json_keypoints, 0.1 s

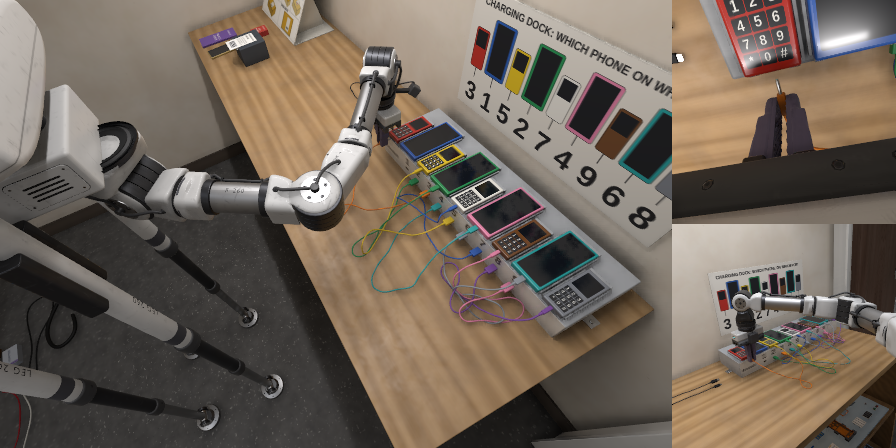R 808 34 88, 0 0 -100, 0 -100 0, 7. Base. Camera 458 -584 737, 15 55 -82, 89 -44 -13
{"arm": {"points": [807.2, 33.4, 207.8, 807.6, 47.0, 87.8, 807.6, 20.2, 87.8]}, "base": [0.0, 0.0, 0.000]}

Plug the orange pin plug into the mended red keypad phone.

{"arm": {"points": [808.4, 33.7, 207.4, 808.9, 43.8, 87.4, 808.9, 23.8, 87.4]}, "base": [0.0, -0.1, 0.000]}
